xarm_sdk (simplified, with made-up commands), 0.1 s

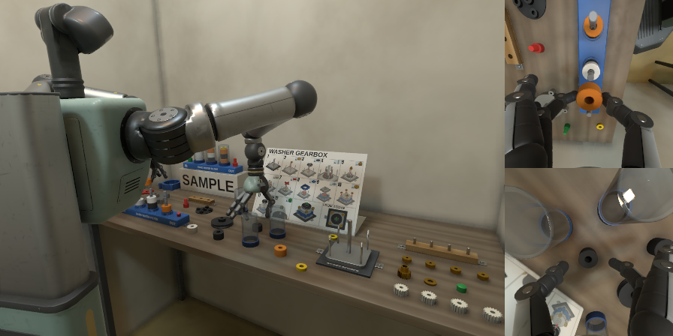R 433 -361 882, -14 -3 -99, -49 87 5, 61, tips 0 -41 145, 23 101 131, 0 38 147, -23 102 129. L 513 124 981, 4 -2 -100, -92 38 -5, 31, tips 0 26 145, 23 -82 144, 0 -23 146, -23 -85 143. Base. Camera -549 -563 1291, 95 21 -22, 21 -98 -3
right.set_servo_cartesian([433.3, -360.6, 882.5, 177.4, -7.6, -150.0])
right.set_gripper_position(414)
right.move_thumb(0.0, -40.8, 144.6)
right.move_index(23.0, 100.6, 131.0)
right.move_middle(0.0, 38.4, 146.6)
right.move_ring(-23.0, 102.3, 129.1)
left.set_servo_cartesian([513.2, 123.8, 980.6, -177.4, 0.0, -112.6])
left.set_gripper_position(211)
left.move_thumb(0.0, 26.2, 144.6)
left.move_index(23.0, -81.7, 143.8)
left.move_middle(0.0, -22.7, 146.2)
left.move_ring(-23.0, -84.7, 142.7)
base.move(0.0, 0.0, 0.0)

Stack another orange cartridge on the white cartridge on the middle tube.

right.set_servo_cartesian([433.3, -360.4, 882.5, 177.4, -7.7, -150.0])
right.move_thumb(0.0, -40.9, 144.6)
right.move_index(23.0, 104.0, 127.6)
right.move_middle(0.0, 38.8, 146.6)
right.move_ring(-23.0, 101.9, 129.6)
left.set_servo_cartesian([512.0, 121.3, 978.8, -177.4, 0.0, -112.6])
left.set_gripper_position(112)
left.move_thumb(0.0, 14.2, 141.1)
left.move_index(23.0, -81.1, 144.1)
left.move_middle(0.0, -3.0, 139.2)
left.move_ring(-23.0, -89.6, 139.5)
